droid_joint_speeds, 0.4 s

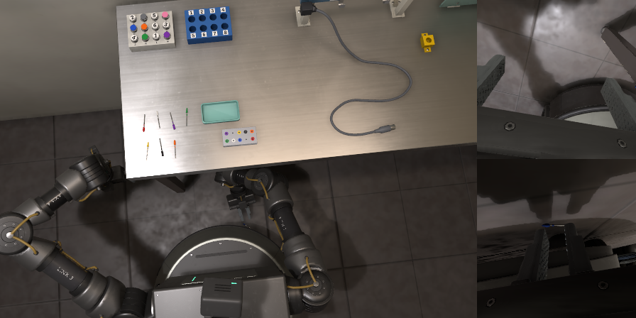R joints 65 -7 -133 55 -74 42 141, 309 -109 28, -76 -13 -64, 17 -99 0, 20. L joints 127 42 -127 114 -71 24 161, 464 331 388, -7 -1 -100, 8 -100 0, 110. Torso joints 84. Camera 271 -53 1744, 17 -3 -99, -11 -99 1

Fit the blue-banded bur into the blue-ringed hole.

[0.00, 0.00, 0.00, 0.00, 0.01, 0.00, 0.01, 0.82, 0.00, 0.00, 0.00, 0.00, 0.00, 0.00, 0.00, 0.00, 0.000]
